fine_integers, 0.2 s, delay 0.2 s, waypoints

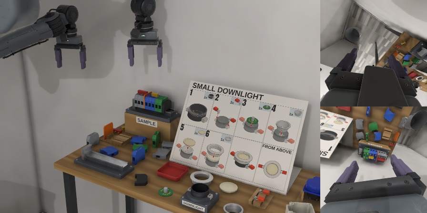R 360 -396 323, 6 -1 -100, -7 100 -2, 94. L 461 -54 268, 0 0 -100, 0 -100 0, 94. Base. Camera -1054 -744 707, 91 19 -36, 20 -98 0
36035,-39572,32271,-1029,30757,-248,9400,46066,-5406,26815,31416,3,6,9400,0,0,0

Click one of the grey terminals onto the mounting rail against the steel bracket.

33488,-41984,23984,-6015,27072,-2154,7100,46015,-5429,26797,31415,1,1,9400,-10,10,-3
